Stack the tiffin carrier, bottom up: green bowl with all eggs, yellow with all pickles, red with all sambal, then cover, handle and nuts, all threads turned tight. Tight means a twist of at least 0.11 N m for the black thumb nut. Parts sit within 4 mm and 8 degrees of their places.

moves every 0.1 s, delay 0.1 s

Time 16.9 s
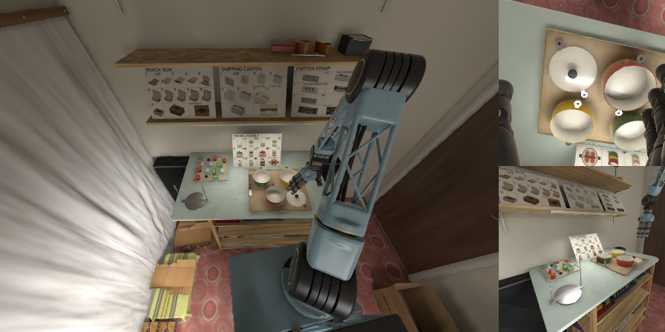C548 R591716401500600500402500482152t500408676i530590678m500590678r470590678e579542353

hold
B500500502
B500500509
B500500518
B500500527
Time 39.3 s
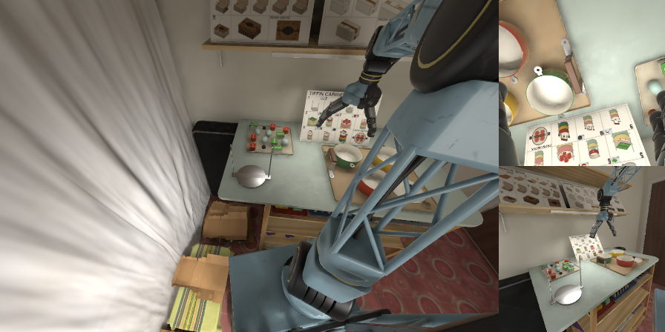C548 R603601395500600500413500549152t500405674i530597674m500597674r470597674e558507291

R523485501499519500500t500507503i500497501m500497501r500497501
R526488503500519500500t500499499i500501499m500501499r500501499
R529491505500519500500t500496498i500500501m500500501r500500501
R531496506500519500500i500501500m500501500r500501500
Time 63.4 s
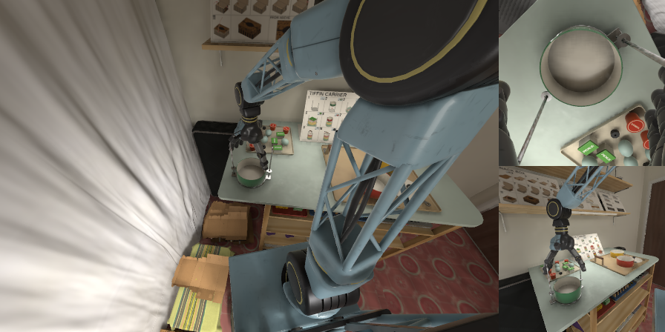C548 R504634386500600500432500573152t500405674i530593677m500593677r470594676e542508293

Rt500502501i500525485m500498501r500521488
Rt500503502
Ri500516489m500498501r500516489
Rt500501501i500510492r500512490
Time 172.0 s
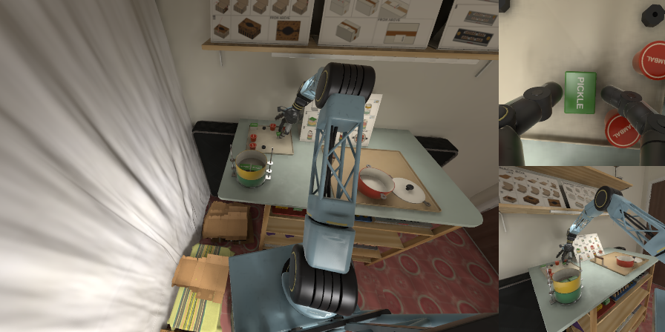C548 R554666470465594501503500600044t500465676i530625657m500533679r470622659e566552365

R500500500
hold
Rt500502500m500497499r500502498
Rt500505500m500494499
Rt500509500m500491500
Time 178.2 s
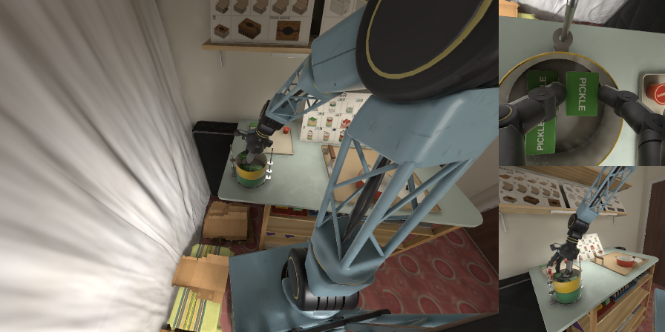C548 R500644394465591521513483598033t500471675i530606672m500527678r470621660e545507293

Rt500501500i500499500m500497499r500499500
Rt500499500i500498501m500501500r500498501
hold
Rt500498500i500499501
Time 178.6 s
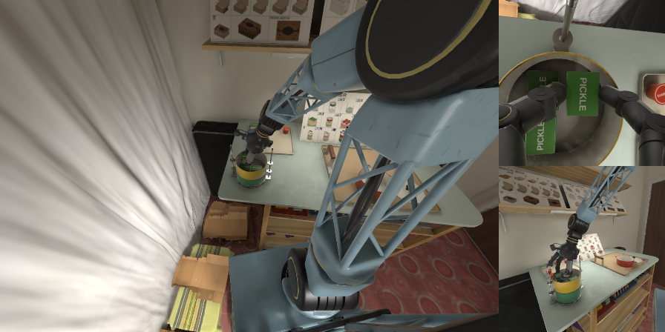C548 R500644394465591521513483598035t500471675i530605672m500529678r470620660e545507293

Rm500500499
R500501500i500500501
R501496500t500497501i500501500
R502490500i500501499m500499500
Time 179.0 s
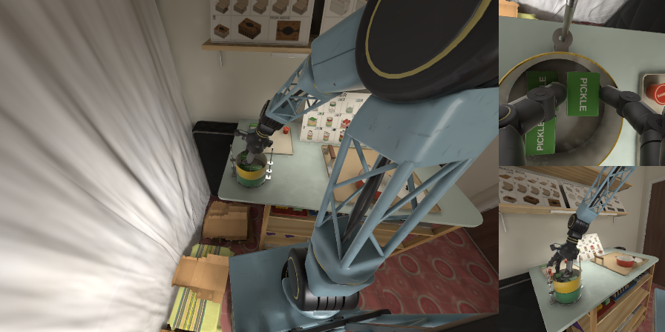C548 R500644394465591521513483598037t500470675i530603674m500530677r470620660e545507293

R502483500
R503479501500500499500i500511492r500502499
R508473503498500496500i500514490m500501500r500503498
R514466506496500493500i500514490r500503498
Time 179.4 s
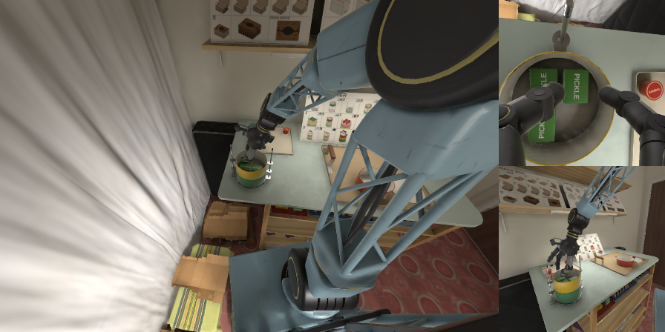C548 R501637394466592521513483598038t500468676i530609669m500529677r470622659e546507288

R520458507494500490500i500511491r500502498
R521453506492500487500i500507494
R512450501490500485500t500499500r500501499
R500454493490500484500i500505496
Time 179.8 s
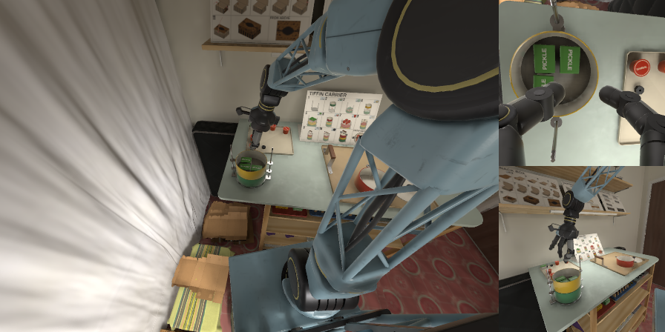C548 R509619396480597513511490599039t500468676i530620661m500531677r470624657e546506284

R486476485491500485500
R478499480493500488500
R481513485495500492500
R491515493
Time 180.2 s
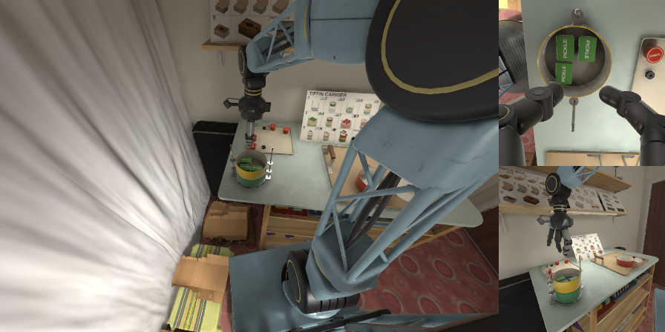C548 R503612389499600501510499599040t500467676i530624657m500531677r470625657e544506286

R498510498
hold
hold
hold
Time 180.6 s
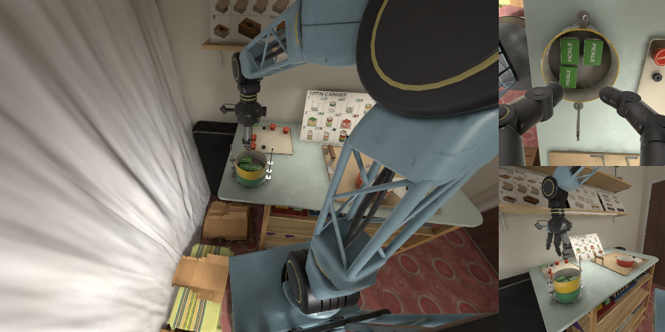C548 R503615389500600501510499599040t500467676i530625657m500531677r470625657e543507287

R500500500
R500500500
R503498502499498500500t500498500m500502500
R508495505499494500500
R515492510500490500500
R521490514500485500500
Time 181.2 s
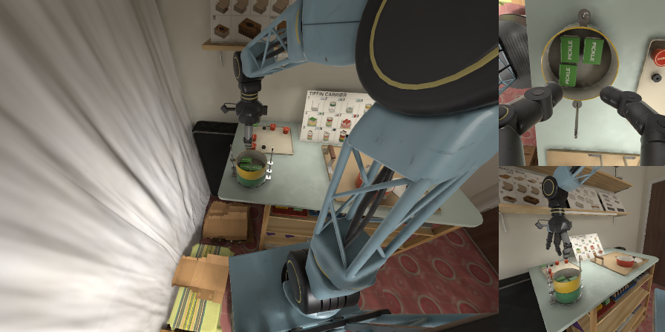C548 R505614390500600500505500600043t500466676i530625657m500532677r470625657e543507288

R525491517500482499500
R525494519500481499500
R523496520500481499500
R520498520500481499500
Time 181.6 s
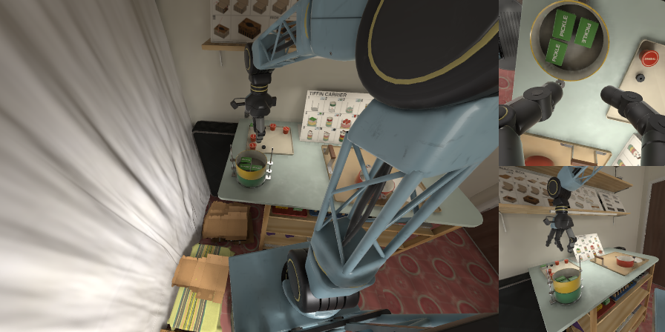C548 R513611396500600500482500598044t500466676i530625657m500532678r470625657e544507290

R518500521500481499500
R516502521500481500500
R514504522500481500500
R512508523500481499500
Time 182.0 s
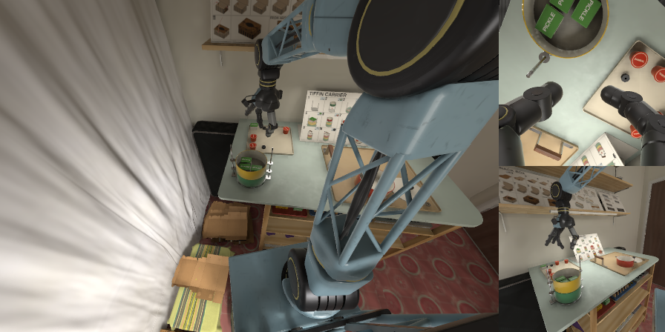C548 R521610405501600500456501590044t500465676i530625657m500532678r470625657e545508297

R508511524500481499500
R505514525500481499500
R502517526500481500500
R499520527500481500500e505510531
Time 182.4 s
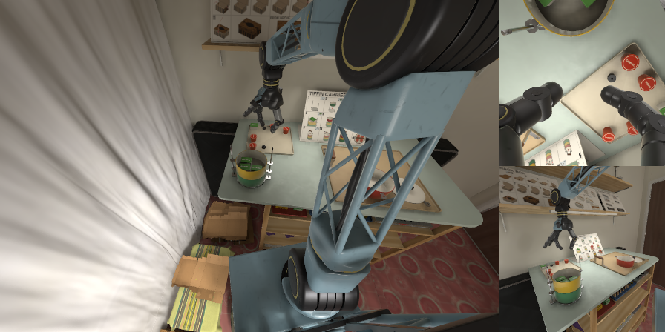C548 R525615415502600499433502574044t500465676i530625657m500532678r470625657e546511307

R496522528500481499500
R494522529500481499500
R492523528500480500500
R491523528500481500500
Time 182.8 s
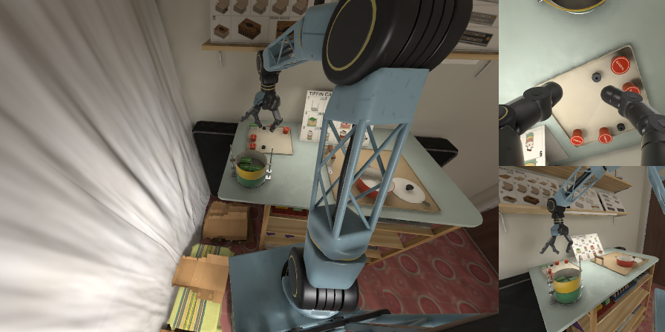C548 R523625428503600499413503549044t500465676i530625657m500532678r470625657e547518324

R491522528500481500500
R490521527500481500500
R490520527501481500500
R491519526501481500500
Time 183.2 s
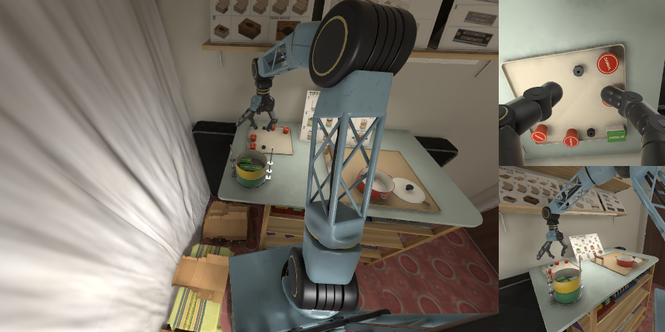C548 R519634439503600498403504523044t500465676i530625657m500532678r470625657e548525338

R491517526500481500500
R491515526500481500500
R493513525500481500500
R493511524500481500500
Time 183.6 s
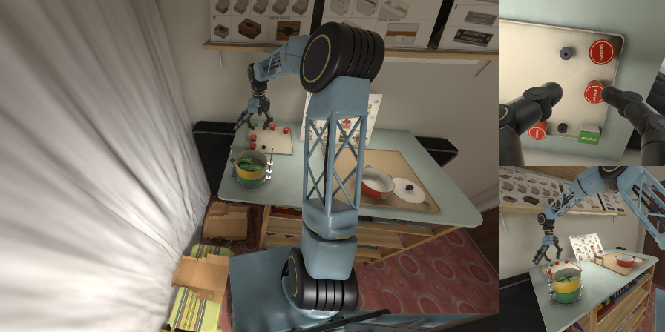C548 R516640449504600499400504499044t500465676i530625657m500532678r470625657e548532346

R494510523500481500500
R495508523500481499500
R495506523500481499500
R496505522500481500500
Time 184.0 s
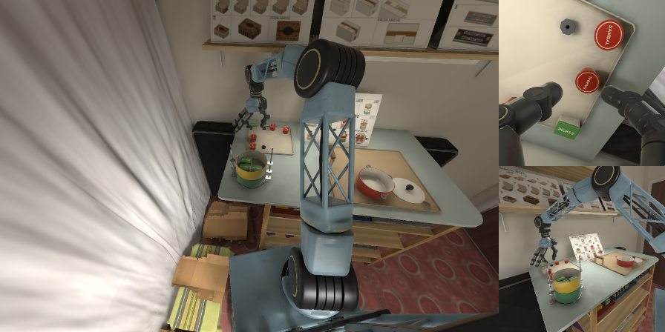C548 R513644460505600499405504468044t500465676i530625657m500532678r470625657e547542358

R497505522499481500500
R498503521499481500500
R497503522500481500500
R497503521500481500500
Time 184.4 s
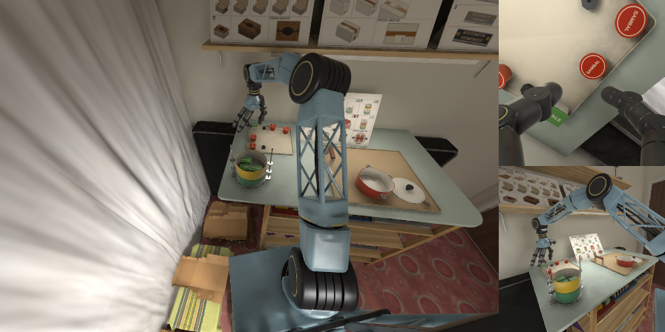C548 R512646468505600499416504446044t500465676i530625657m500532678r470625657e547548364

R498502521499481500500
R499502521499481499500
R499502520500481499500
R499502519500481500500
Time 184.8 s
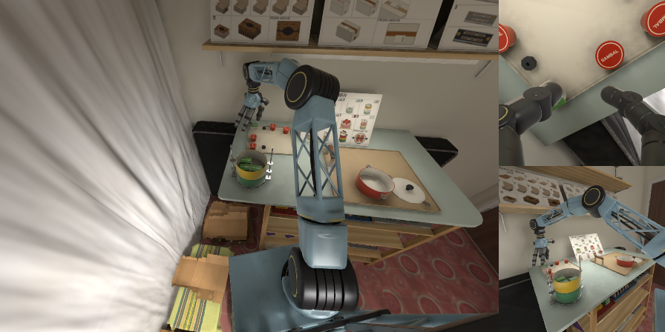C548 R511647477506600498434503425044t500465676i530625657m500532678r470625657e547557371

R499502520499481500500
R500504521499481500500
R499505520499481500500
R500505519500481499500
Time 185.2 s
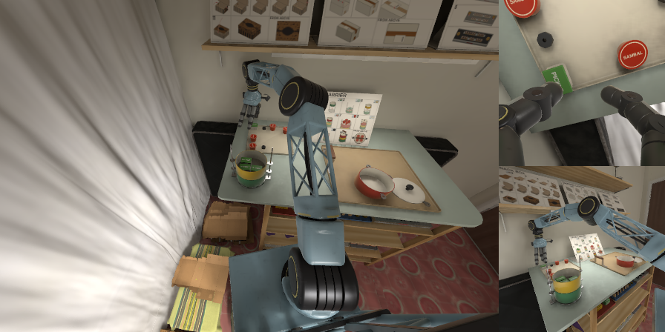C548 R510648486506600498461501408044t500465676i530625657m500532678r470625657e544570379

R500509519500481499500
R500515518499482499500
R501519515499486500500
R500519509500491500500
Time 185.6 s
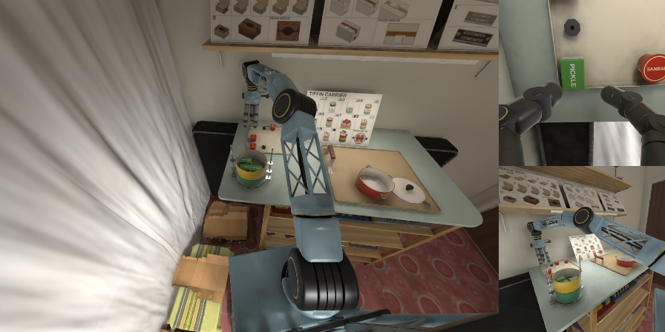C548 R510651493507600499485500401044t500465676i530625657m500532678r470625657e541579384

R500512503
R500505500
hold
hold
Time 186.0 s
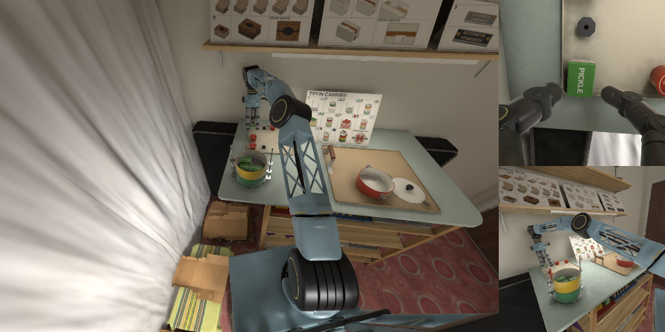C548 R510657495507600499493500400044t500465676i530625657m500532678r470625657e540584385

hold
R500505500
R500511499
R500517499
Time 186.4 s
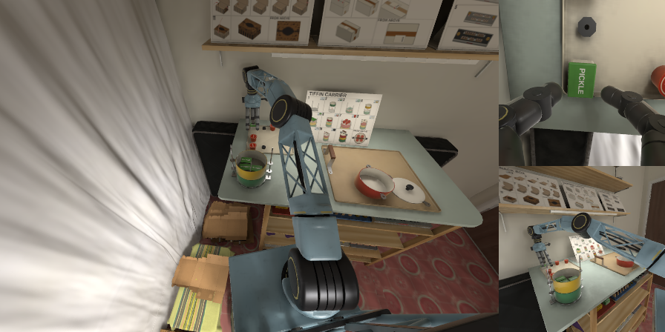C548 R510658495507600499492500400044t500465676i530625657m500532678r470625657e540584385

R501518499
R501516500
R500512500
R500506500
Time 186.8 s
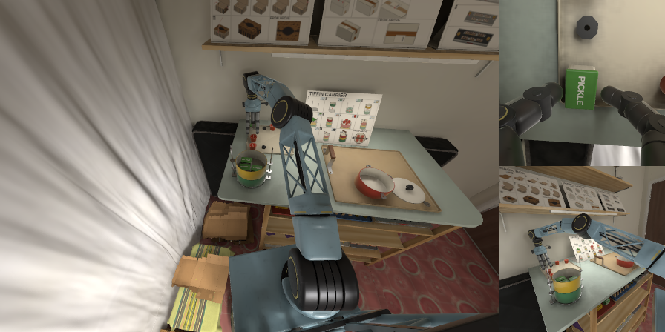C548 R511665495507600499492500400044t500465676i530625657m500532678r470625657e541585386

R500502500
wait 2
Rt500503500m500498500
Rt500507500m500494500
Rt500510500m500491500
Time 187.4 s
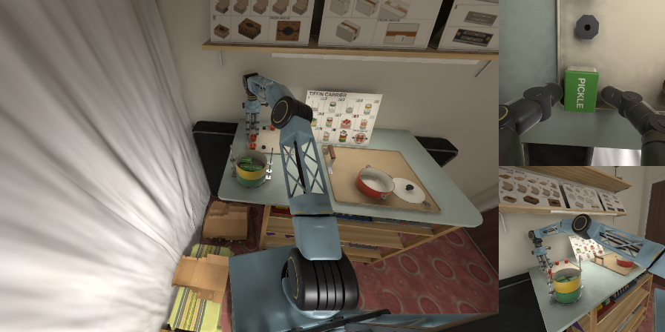C548 R511666495507600499492500400043t500466676i530625657m500532678r470625657e541586386

Rt500511500m500489500
Rt500500499m500499500
Rt500502499i500498502m500494498r500497503
Rt500505497i500493506m500489496r500494505
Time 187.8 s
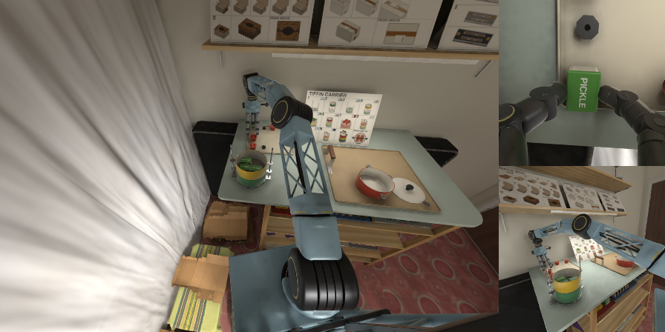C548 R511666495507600499492500400034t500471677i530625657m500529679r470625657e541586386

Rr500493506
Rt500509498i500492506m500488497r500492506
Ri500492506r500492506
Rt500508498i500492506r500492506
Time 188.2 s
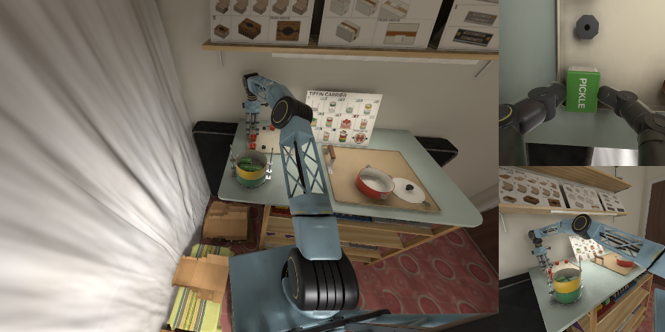C548 R511666495507600499492500400033t500471676i530616664m500527678r470616663e541586386

Ri500492505r500492505
Ri500492505r500492505
Ri500505496r500505496
Ri500505496r500505496
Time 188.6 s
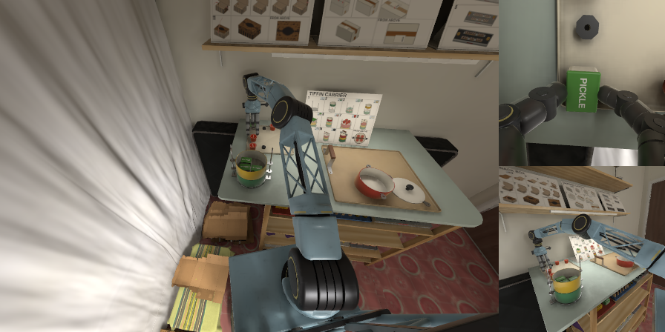C548 R511666495507600499492500400033t500471676i530608669m500528678r470608669e541586386

hold
Ri500505496r500505496
Ri500505496r500505496
Ri500505496r500505496
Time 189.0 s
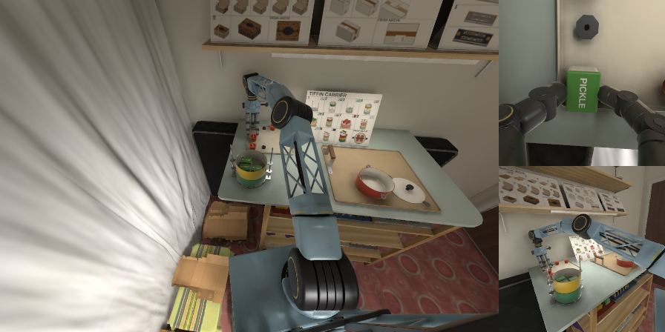C548 R511666495507600499492500400033t500471676i530614665m500528678r470613665e541586386

Ri500505496
hold
hold
hold
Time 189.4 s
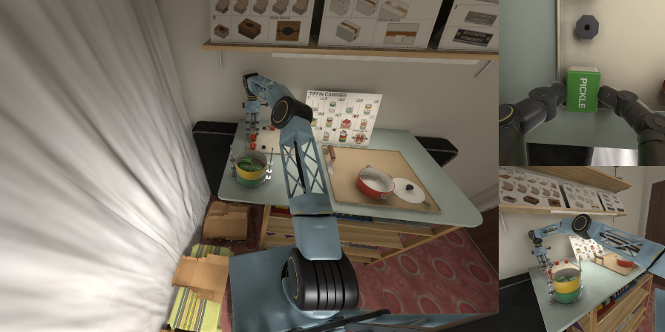C548 R511666495507600499492500400033t500471676i530620660m500528678r470618661e541586386

R498494497500502500500
R495489493500505500500
R489483484501510500500
R483482476501515500500
R480481471501518500500
